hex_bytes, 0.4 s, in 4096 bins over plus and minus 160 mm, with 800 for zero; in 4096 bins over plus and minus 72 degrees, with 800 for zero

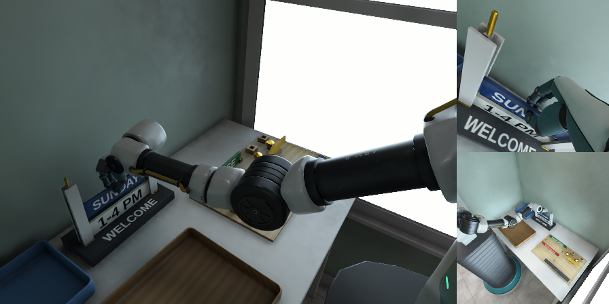R -276 572 626, -7 100 1, -83 -6 55, 1, tips 16 40 123, 25 56 124, 7 56 125, -9 40 61, -20 38 54. Base. Camera 698, 2 58 81, 100 -3 0

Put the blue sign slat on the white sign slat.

7FB7F68DA800800800FFF800800800800800800800800800800800800800800800800800800
